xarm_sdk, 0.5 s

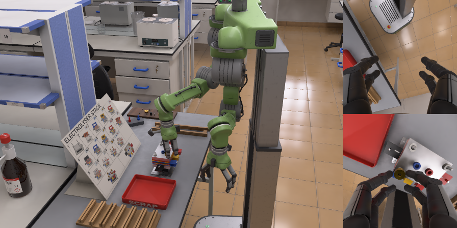R 321 125 120, -7 -2 -100, 29 -96 0, 27, tips 18 -22 147, 18 21 146, -18 17 145, -18 -17 145. L 113 348 131, 0 0 -100, -83 56 0, 93, tips 18 54 147, 18 -54 147, -18 -55 146, -18 55 147. Base. Camera 180 1517 1076, 8 -88 -48, -100 -8 -4
right.set_servo_cartesian([320.7, 124.5, 120.1, 179.8, 4.0, 16.8])
right.set_gripper_position(181)
right.move_thumb(17.9, -21.9, 147.2)
right.move_index(18.4, 21.0, 146.3)
right.move_middle(-18.4, 16.7, 145.0)
right.move_ring(-18.4, -16.5, 145.2)
left.set_servo_cartesian([113.1, 347.7, 130.8, 180.0, -0.1, -123.9])
left.set_gripper_position(624)
left.move_thumb(18.4, 54.2, 146.6)
left.move_index(18.4, -54.4, 146.7)
left.move_middle(-18.4, -54.6, 146.5)
left.move_ring(-18.4, 54.8, 146.5)
base.move(0.0, 0.0, 0.0)

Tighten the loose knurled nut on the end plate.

right.set_servo_cartesian([331.4, 119.6, 120.2, 179.9, 4.1, 58.5])
right.set_gripper_position(175)
right.move_thumb(17.9, -21.0, 146.2)
right.move_index(18.4, 20.9, 146.1)
right.move_middle(-18.4, 20.4, 146.4)
right.move_ring(-18.4, -20.3, 146.7)
left.set_servo_cartesian([113.1, 347.5, 130.8, 179.9, 0.0, -123.9])
left.set_gripper_position(626)
left.move_thumb(18.4, 54.1, 146.6)
left.move_index(18.4, -54.9, 146.6)
left.move_middle(-18.4, -55.1, 146.4)
left.move_ring(-18.4, 55.5, 146.4)
